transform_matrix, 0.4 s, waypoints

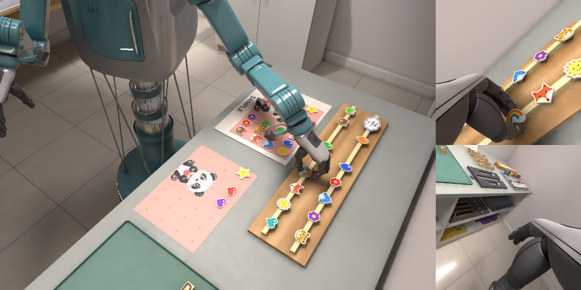R 457 -121 171, 0 0 -100, 100 0 0, 96, tips 15 -12 123, 21 106 124, 4 106 125. L 274 658 33, 0 0 -100, -27 -96 0, 23, tips 15 -24 124, 21 -62 126, 4 -61 126. Base. Camera 915 604 781, -65 -22 -73, -32 95 0
right matrix: -0.001 1.000 -0.001 0.457 1.000 0.001 0.000 -0.121 0.000 -0.001 -1.000 0.171; gripper: 0.096; thumb: 0.015 -0.012 0.123; index: 0.021 0.106 0.124; middle: 0.004 0.106 0.125
left matrix: 0.964 -0.266 0.002 0.274 -0.266 -0.964 0.003 0.658 0.001 -0.003 -1.000 0.033; gripper: 0.023; thumb: 0.015 -0.024 0.124; index: 0.021 -0.062 0.126; middle: 0.004 -0.061 0.126
base: 0.000 0.000 0.000

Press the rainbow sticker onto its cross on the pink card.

right matrix: -0.001 1.000 0.000 0.457 1.000 0.001 0.000 -0.121 0.000 0.000 -1.000 0.171
left matrix: 0.964 -0.266 0.001 0.274 -0.266 -0.964 0.002 0.658 0.001 -0.002 -1.000 0.037; gripper: 0.005; thumb: 0.016 -0.032 0.123; index: 0.021 -0.057 0.124; middle: 0.004 -0.057 0.124
